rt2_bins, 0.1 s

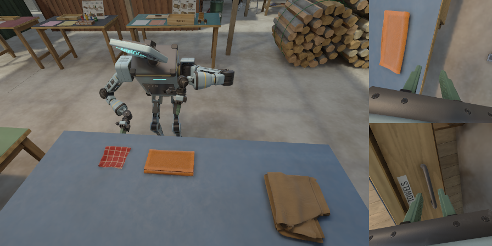R 474 -276 693, 96 -2 -26, -26 2 -96, 33. L 449 201 962, 43 -15 -89, -90 1 -43, 39. Base. Camera 1295 338 1736, -69 -8 -72, -8 100 -4

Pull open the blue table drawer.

0 135 128 126 128 128 128 178 128 128 128 128 128 128 163 128 128 128
